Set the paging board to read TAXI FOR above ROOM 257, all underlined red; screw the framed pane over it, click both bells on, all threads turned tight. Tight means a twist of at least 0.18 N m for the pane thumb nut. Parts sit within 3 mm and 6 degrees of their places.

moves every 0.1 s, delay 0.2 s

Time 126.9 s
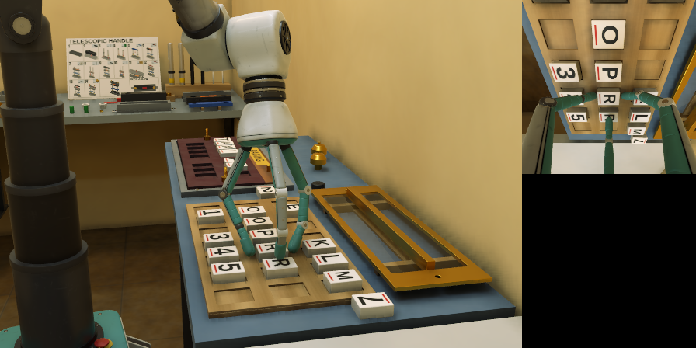C517 R505587437506595470594485470056t500465699i530517699m470517699e451455415

Rt500505499i493496499m507496499
Rt500505498i493495498m506496498
Rt500506499
R499497501t500506499m503498499
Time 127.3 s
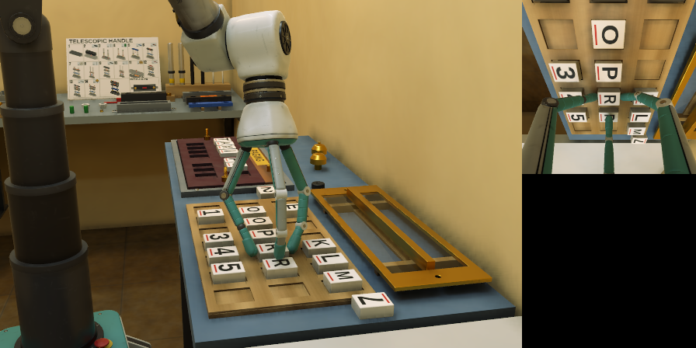C517 R505587437506595470594485470048t500469699i526515699m474515699e451455415

R499488501i495494499
R498476504
R497465515
R495461530499500500500
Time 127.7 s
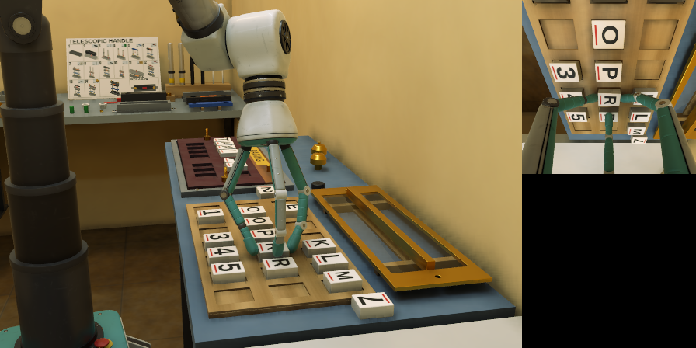C517 R505587437506595470594485470040t500471699i524516699m480511697e451454415

R492470547498500500500
R490483560498500500500e519514512
R489493568498500500500i495492498e530520520
R489497570497500500500e534525525
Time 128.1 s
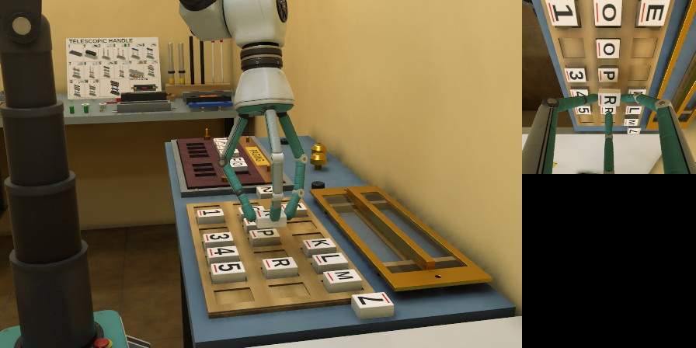C517 R504575445506595469594484470040t500471699i524516699m481511697e450451414

R489498570
R488499570498500500500
R488499570498501500500
R488499571498501499500
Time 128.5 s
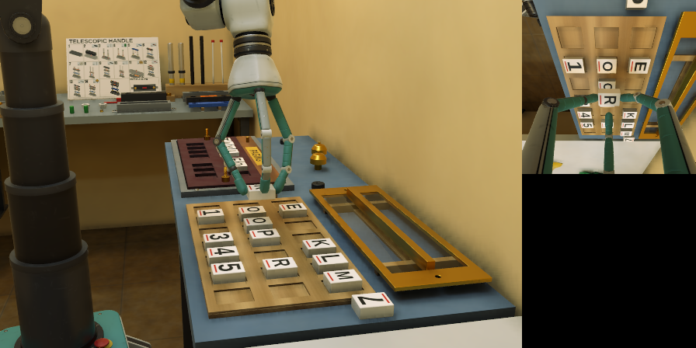C517 R501574468506594467594483471040t500471699i524516699m481511697e460459422

R489499571498500499500e535530546
R489499570498500499500e534527549
R489499570498500500500
R489499570498500500500
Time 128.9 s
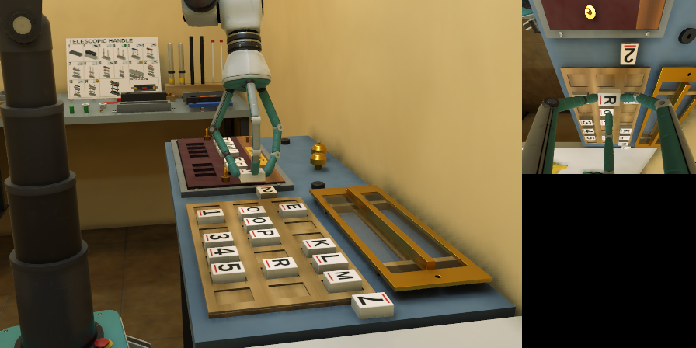C517 R497574491507593464594482471040t500471699i524516699m481511697e472471436

R488499570498500500500
R489500568498500499500
R490509559498500499500e515522555
R492519546
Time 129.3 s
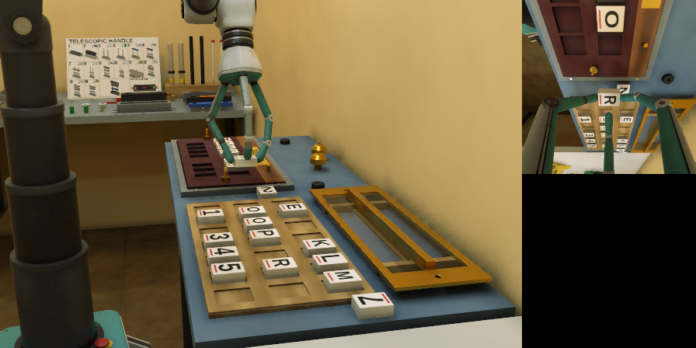C517 R493574514507592462594481471040t500471699i524515699m481511697e482480455

R495524528
R496523513
R498515503
hold
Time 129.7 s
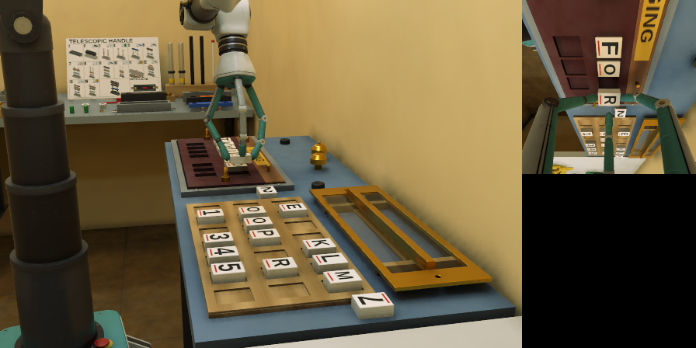C517 R490579531507591460594480472040t500471699i524515699m481511697e486488472

hold
hold
hold
R498500502500499500500
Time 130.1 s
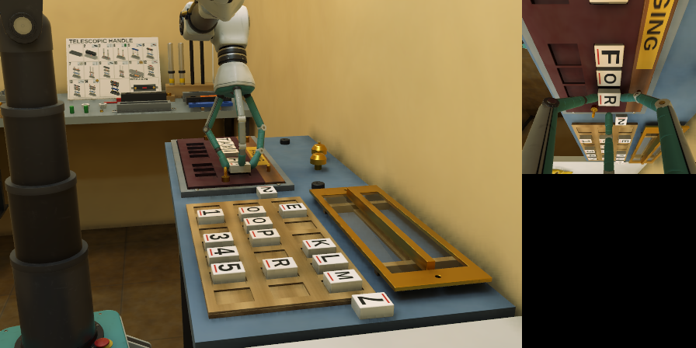C517 R490583532508591460594480471040t500471699i524515699m481511697e485490474

R498501502500497500500
R498502502
hold
R499501501
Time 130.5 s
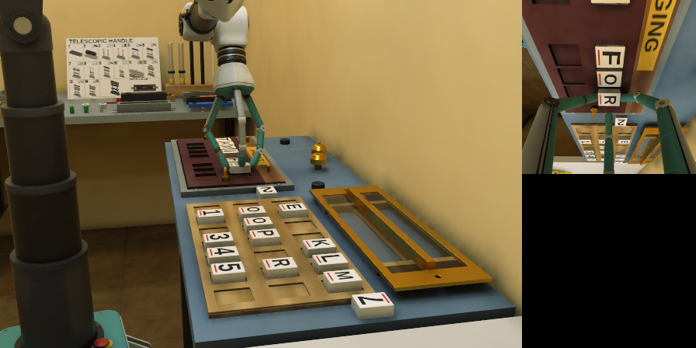C517 R490584532508592461594480473040t500471699i524515699m481511697e485490474

R499502502
R499503502
R498503502
R498502501
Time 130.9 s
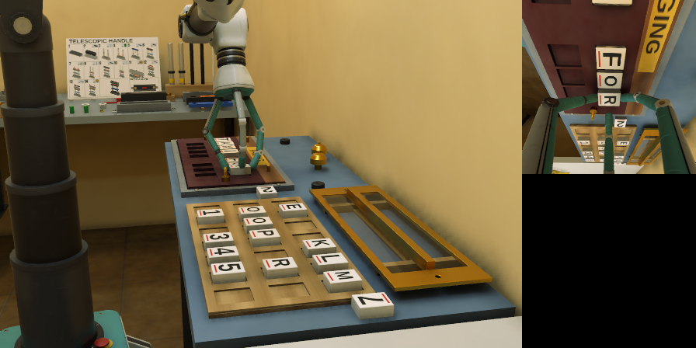C517 R490585532509592461594480474040t500471699i524515699m481511697e485490474

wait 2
Rt500503500i497494499
Rt500501500i499498500
Rt500499500i501500500
R499500501t500498500i501500500m499501500
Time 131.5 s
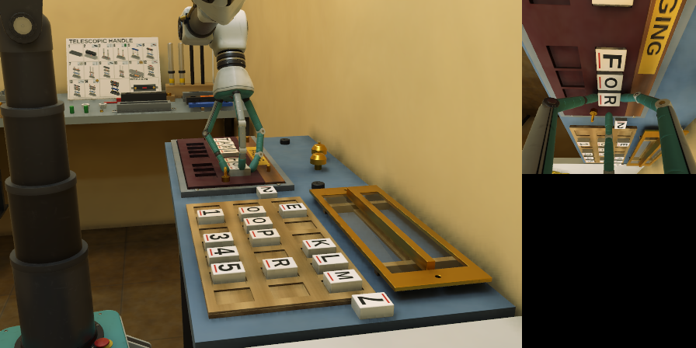C517 R490585533509592461594480474040t500471699i524516699m481511697e484491474

Rt500497500i502500500m498501500
Rt500497500i503501500m497502500
Rt500495500i505502500m496502500
Rt500494500i505502500
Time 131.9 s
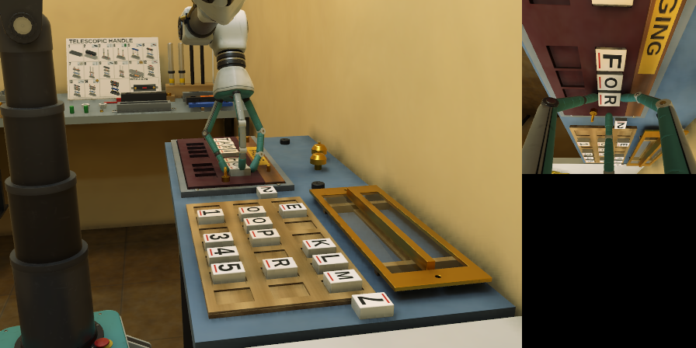C517 R490585533509592461594480474043t500470699i525517699m479512697e485491474

Ri505502500
Rt500495501i505501501
hold
Rt500496501
R498498500t500496501
R498488500t500496501
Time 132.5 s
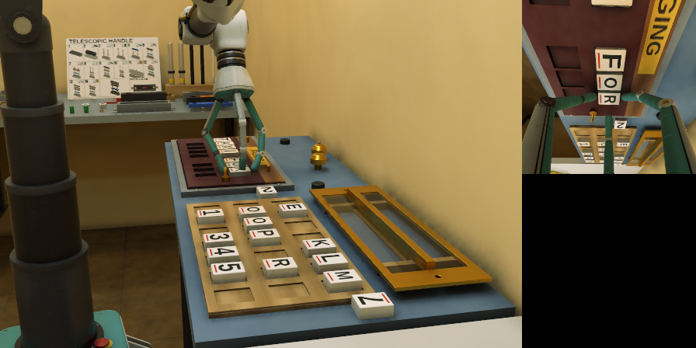C517 R490585533509592461594480474051t500466698i529519699m476514697e485491475

R499478497499498500500i504500501
R501472485500488500500t500501500i501500500m497502501
R501474471500475500500t500503500i499499500m495503501e500474462
R502483456501463500500m495503501e493469445
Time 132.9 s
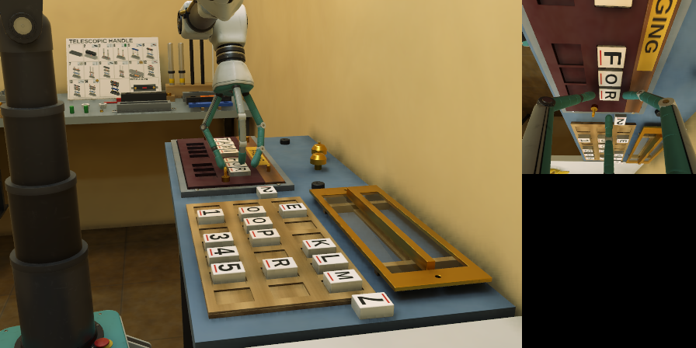C517 R490581532509591461595480475055t500462699i532519700m476514698e485490474

R503491447501456501500i498499500m497502501e484466434
R503497442501452501500e474463426
R504498441501450501500
R504498441501450501500
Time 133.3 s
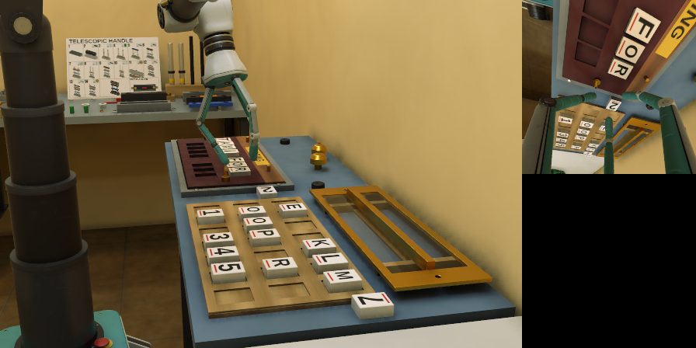C517 R493576518524592469597481516057t500465699i531518700m470517699e484481458

R504498440501450501500
R505498440500450501500
R506498440500449502500
R507498440500449502500
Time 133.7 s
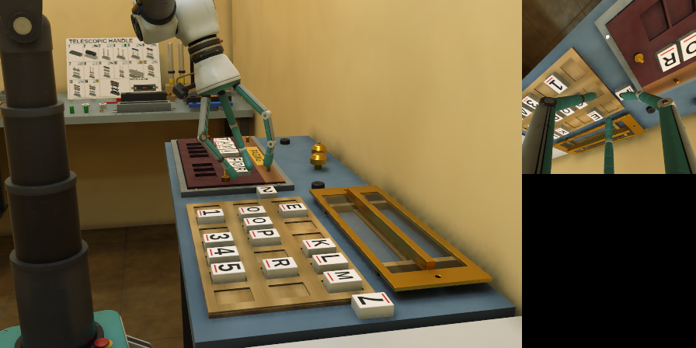C517 R496576499535593488573481566056t500465699i530518700m470517699e470467432

R507498441500450502500
R507499444500452501500
R507498448500455501500
R508498453500459500500
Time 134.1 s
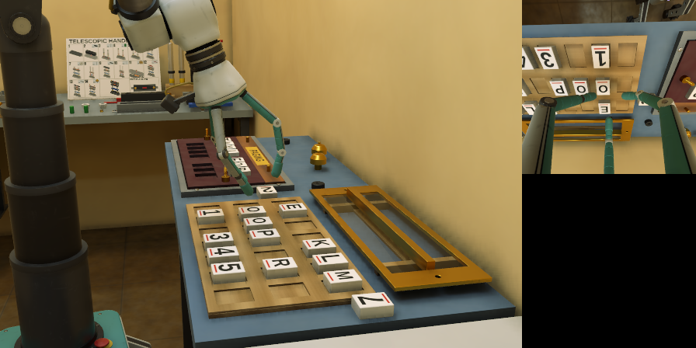C517 R499576480534594508525483595056t500465699i530518700m470517699e448451413

R508497459500464500500
R507498464500468500500
R506498467499470500500
R505499469499472500500
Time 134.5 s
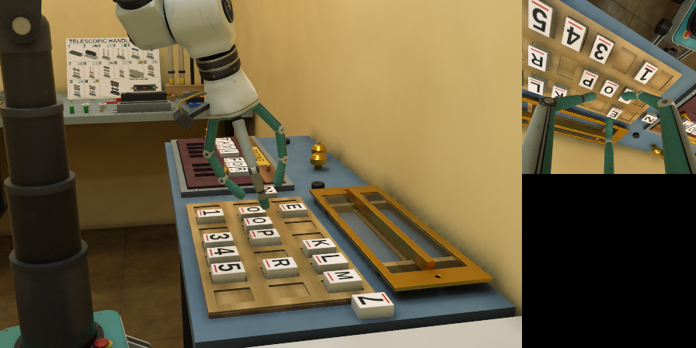C517 R501576465525594522479483596056t500465699i530518700m470517699e436442407

R505499470498473500500
R504499471499473501500
R504499470499471501500
R505498466499468501500
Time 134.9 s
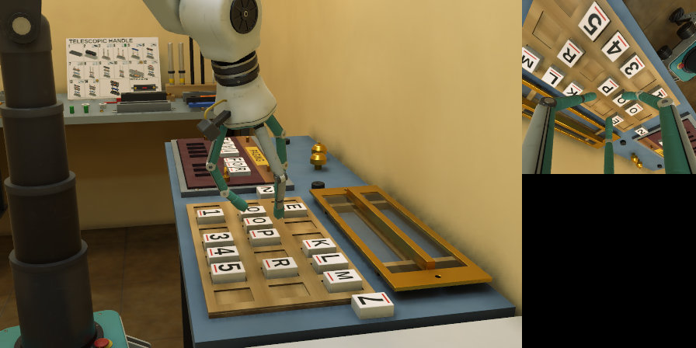C517 R503576454517594528450484585056t500465699i530518700m470517699e435438407

R507498463499464500500
R508500460499460500500
R508503460499458500500
R506509467499466500500
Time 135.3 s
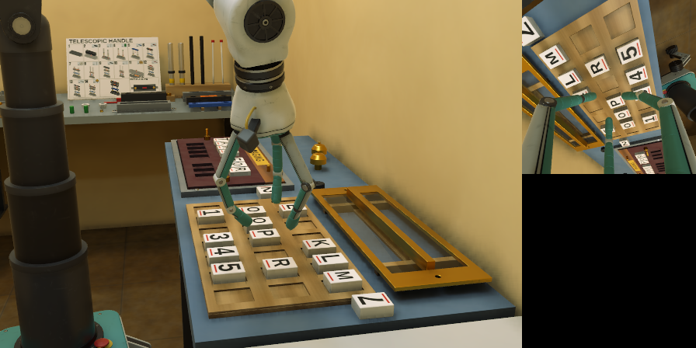C517 R505576442506595531422484561056t500465699i530518700m470517699e437439408

R503516480499479500500
R500516491
R498510497
hold
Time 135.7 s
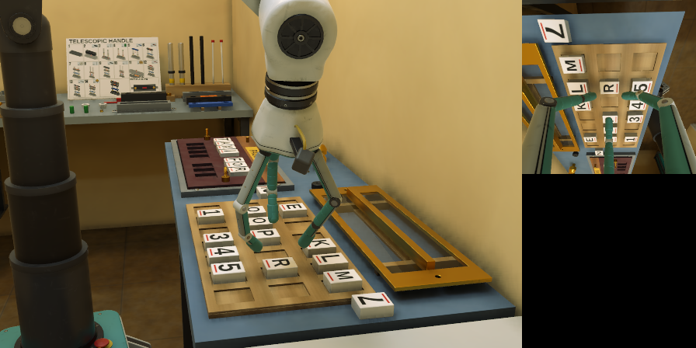C517 R507580431494595531406484530056t500465699i530518700m470517699e444445410

hold
hold
hold
hold
hold
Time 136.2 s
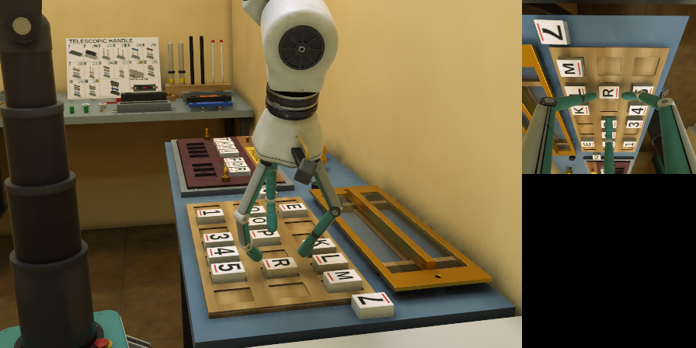C517 R507582431494595530406485530056t500465699i530518700m470517699e446446411

R498498502
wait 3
R499504501
R499510501
R499513501500501500500
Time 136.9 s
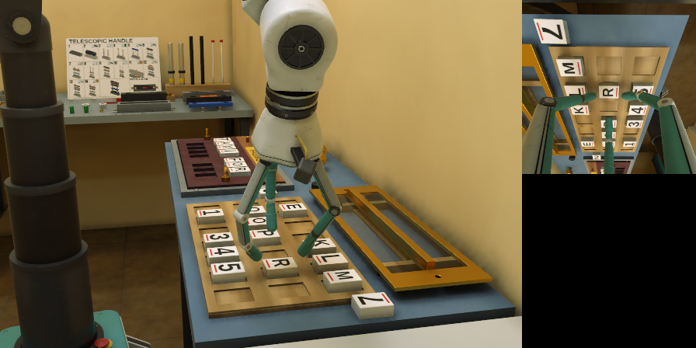C517 R507582431494595530406485530056t500465699i530518700m470517699e445446411

R499512500
hold
R498503501
hold
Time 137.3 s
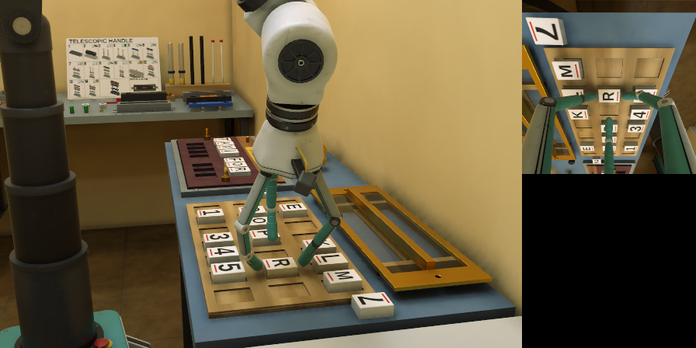C517 R507586431494595531406485530056t500465699i530518700m470517699e448448412

Rt500502500i497498499m502499500
Rt500508500i492495500m507496500
Rt500501500i498499500m501499500
R499498501t500505499i493496499m507496499
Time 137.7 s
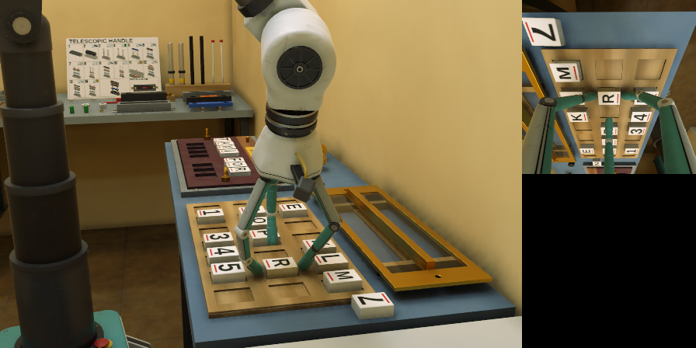C517 R507587431494595530406485530055t500466699i529517700m471517699e448449413

Rt500505499i494495498
Rt500506499i493495498m506496499
R499496501t500506499m504498499
R498488501i494494498
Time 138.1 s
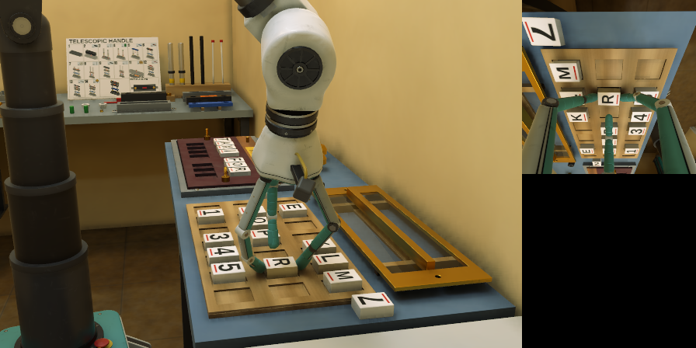C517 R507587431494595530406485530043t500470699i524515699m478513699e448449413

R498477503
R495466514
R491461528
R487468545501500500500
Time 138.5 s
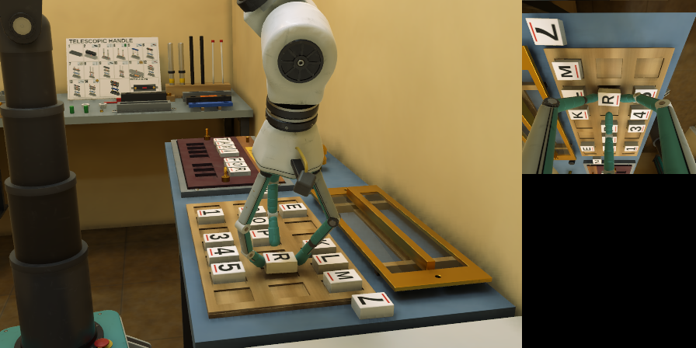C517 R507585431494595530406485530040t500471699i523516699m481511698e447447412

R484481557i495493499
R482492565502500501500
R481497567
R481499568
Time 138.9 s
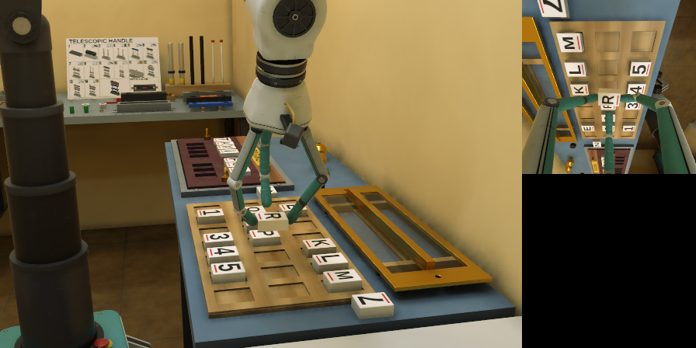C517 R503574443494595531406485530040t500471699i523516699m481511698e441441409

R481499568502500500500
R481499568i496492498
R481499568502500500500
R481498568502500500500
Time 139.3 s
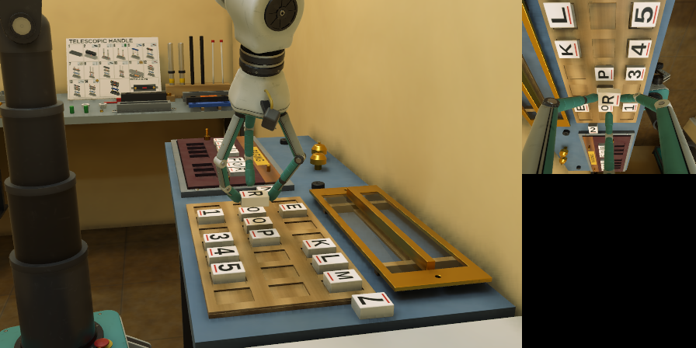C517 R497574465494595532406483530040t500471699i523516699m482511698e442442410

R481498568
R481499567502500500500
R481499568
R481499568502500500500e524524516
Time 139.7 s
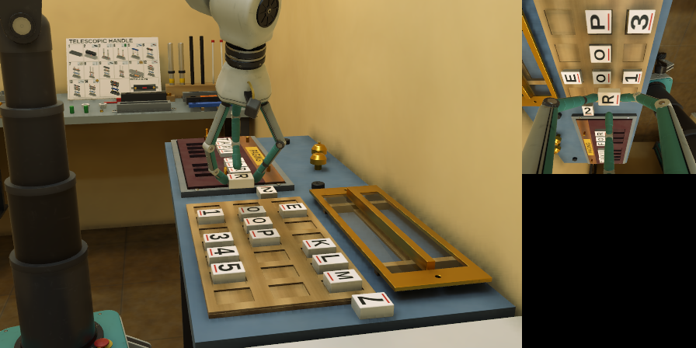C517 R491574488493594533406483530040t500471699i524515699m482511698e446447412

R481499568
R481499567502500500500
R481499567
R481499567
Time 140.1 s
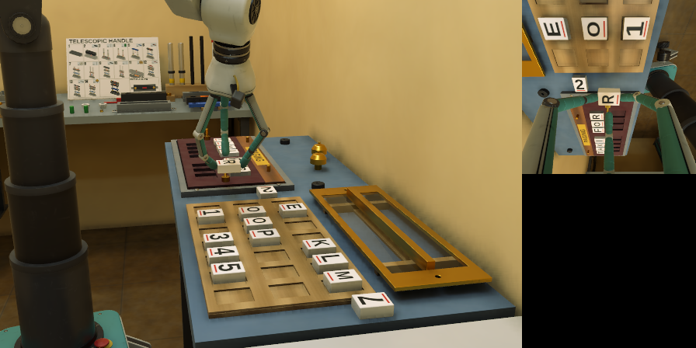C517 R485574510493593535406482529040t500471699i524515699m482511698e454456417

R481498567501500500500
R481499567502500500500
R481499567e525535538
R481499567
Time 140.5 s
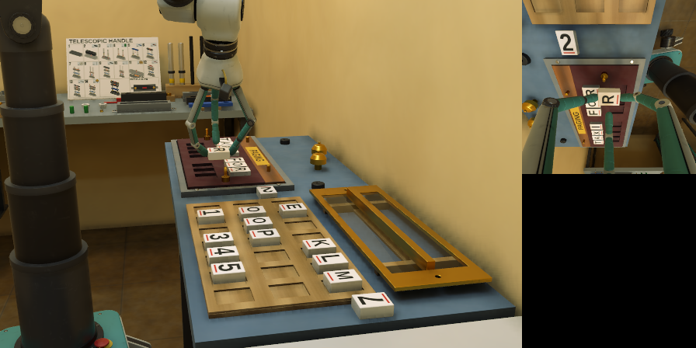C517 R478574533493593536406481529040t500471699i524515699m482511698e464468427

R481499567501500500500
R482499567
R482499567502500500500
R481498567
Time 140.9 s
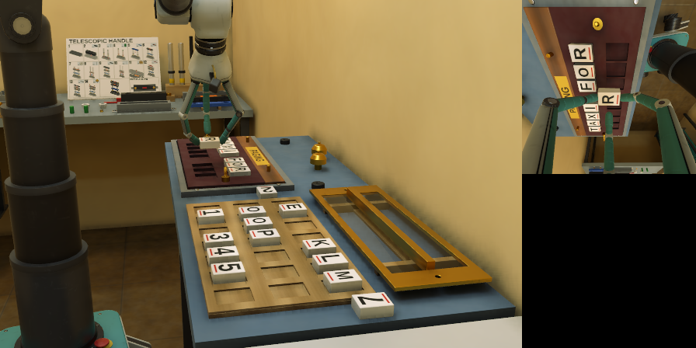C517 R472574555492592537406481529040t500471699i524515699m482511698e472481442

R481499567
R481499567501500500500
R482501565
R484509556
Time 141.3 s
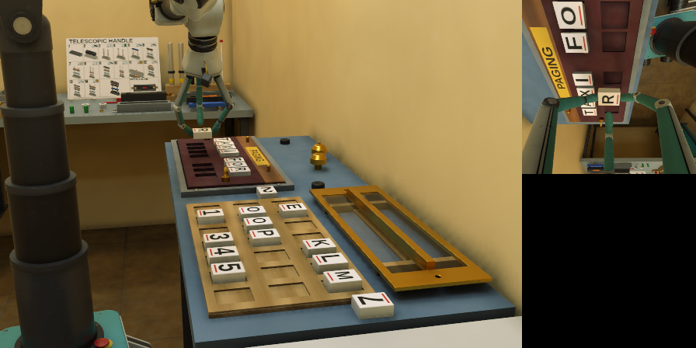C517 R466574578492592539406480528040t500471699i524515699m482511698e478493461

R487519543501500500500
R492524525
R496523512
R498515503501501499500
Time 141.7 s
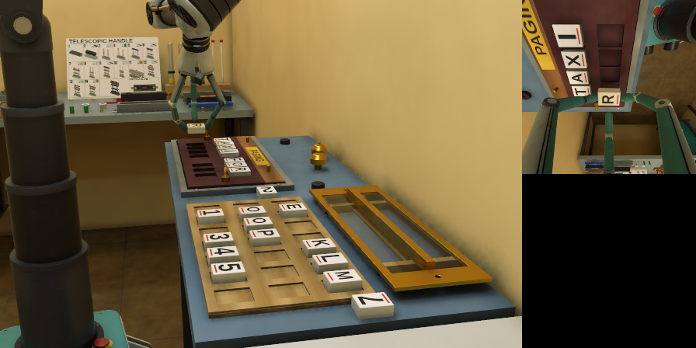C517 R460577597492592539406480528040t500471699i524515699m482511698e479501479

hold
hold
hold
hold
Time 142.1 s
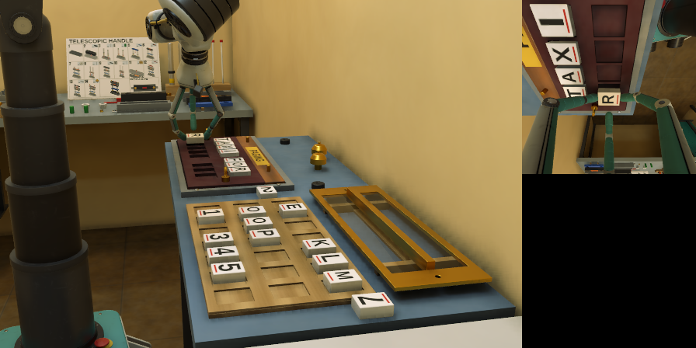C517 R460583600492591540406480529040t500471699i524515699m482511698e476504482

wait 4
R498501499500498500500
R498502497500497500500
R499503497
hold
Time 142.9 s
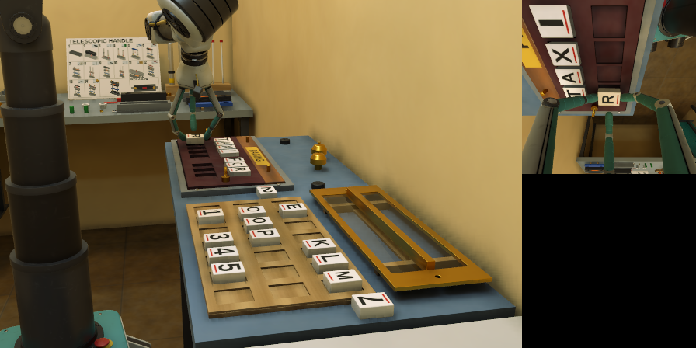C517 R460583600492591540406480528040t500471699i524515699m482511698e476504482

R499502499
R499502499
R499503499
R499503500
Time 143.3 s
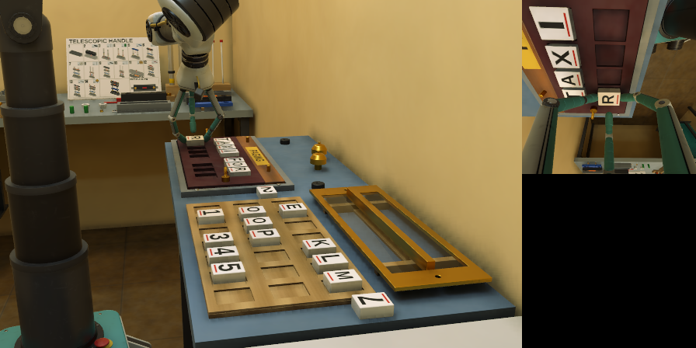C517 R460584599491591540406480526040t500471699i524515699m482511698e476504481

R499503500
hold
hold
Rt500504499i496495499
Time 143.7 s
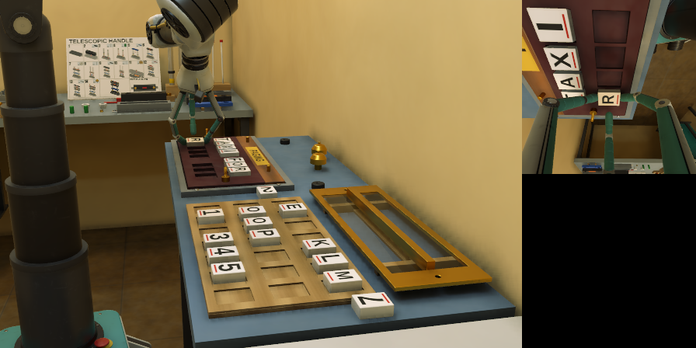C517 R460585599492591540406480526040t500471699i524515699m482511698e476504481

Rt500501500i499498500
Rt500499500i501500500m499500500
Rt500498500i502500500m499501500
Rt500497500i502500500m498501500
Rt500497500i503501500m497502500
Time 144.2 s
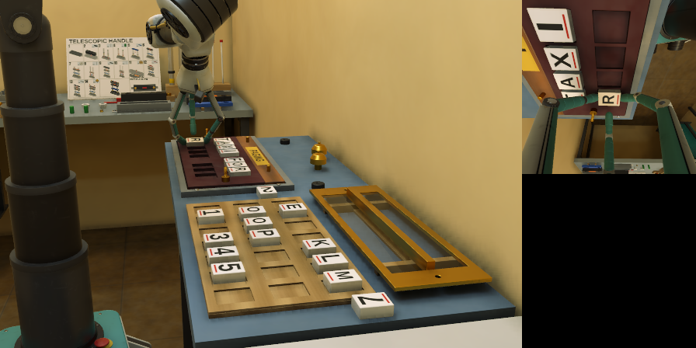C517 R460585599492591540406480526040t500471699i525516699m481511698e476504481

Rt500494500i505502500m494504500
Rt500493501i506502500m492505501
Rt500493501i506501500m493504501
Rt500493502i506500501
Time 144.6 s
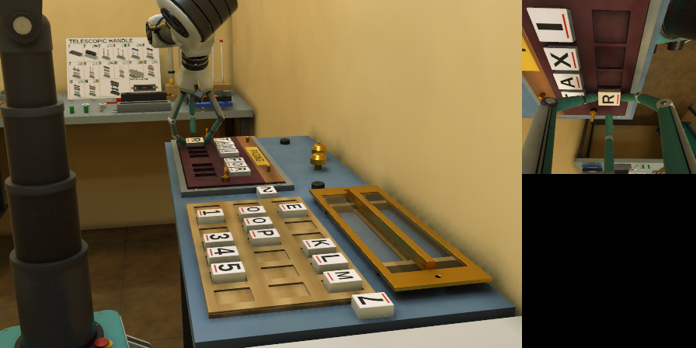C517 R460585599492591540406480526046t500469698i526517699m478513698e476504481

Rt500493501i505500501m498501501
Rt500493501
R500499500i504500501
R500491499
R500481496t500499501i502500501
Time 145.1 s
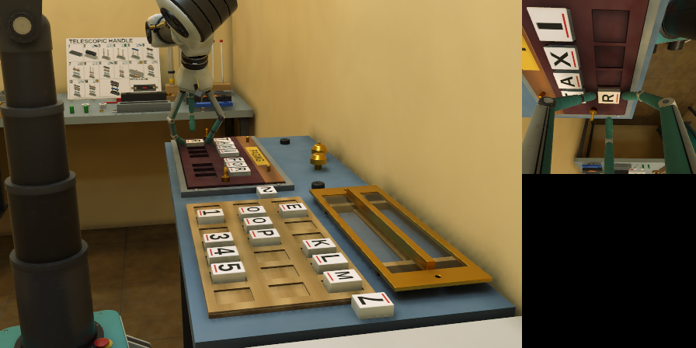C517 R459585599492591540406480526057t500464699i530518699m470518699e476504481

R504474484t500510499i489494498m509494498
R509474468499500500500t500524494i471485491m526485492
R514482451498500500500t500501500i500501500m497501501
R516490441m488507503e500469445
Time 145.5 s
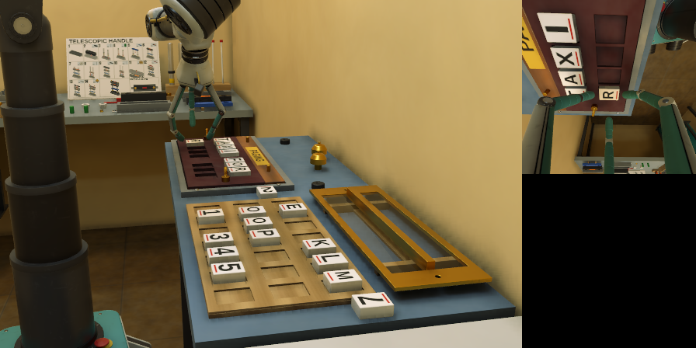C517 R460580597492591540406480526056t500464700i531516700m472516699e477502479

R517496437498500500500
R517498436
R518499436498500500500
R518499436498500500500
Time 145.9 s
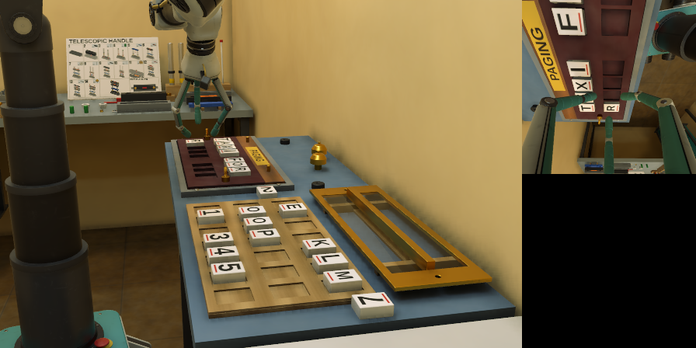C517 R466576579492592538406480527055t500465700i529517700m471517700e478493462

R518499436498500499500
R518499436498500499500
R518499436
R518499436498501500500
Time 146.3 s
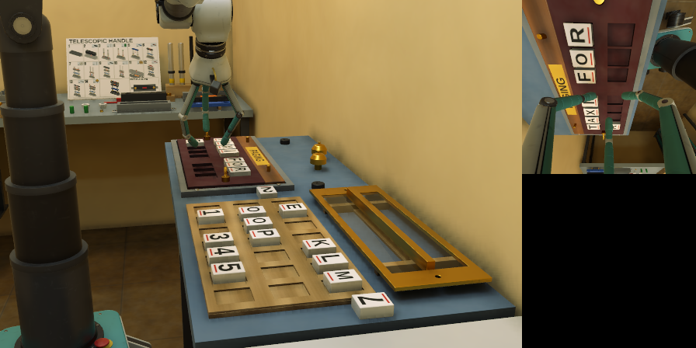C517 R473576557492593537406481527057t500465700i530517700m470517700e473482444

R518499436498501500500
R518499436
R518498436498500500500
R518498436498500500500
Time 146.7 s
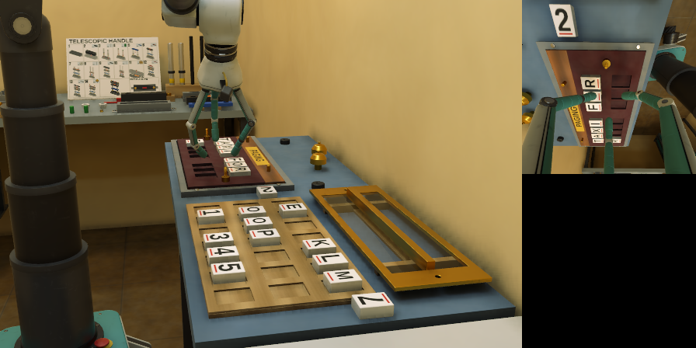C517 R480576535493593535406482528057t500465700i530517700m470517700e466470429

R519498436497500499500
R518499437
R518499436
R518499437498500500500
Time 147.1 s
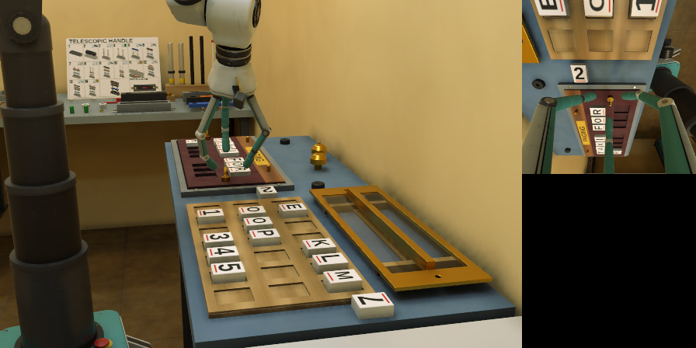C517 R486576513493594533406483529057t500465700i530517700m470517700e457459419

R517502439
R515506446498501500500
R510513462
R505518479
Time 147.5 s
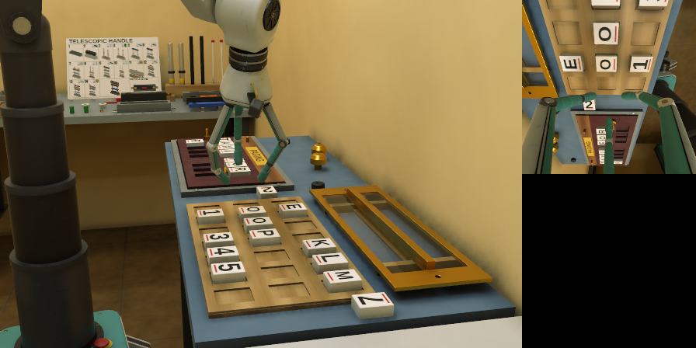C517 R493576492493595532406484529057t500465700i530517700m470517700e450451414

R501515493
hold
hold
hold
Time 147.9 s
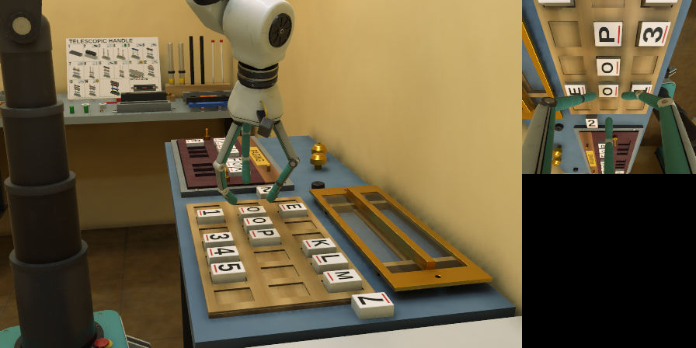C517 R496582482494595531406484530057t500465700i530517700m470517700e450451414

hold
R498504501
R498510501
R498513501
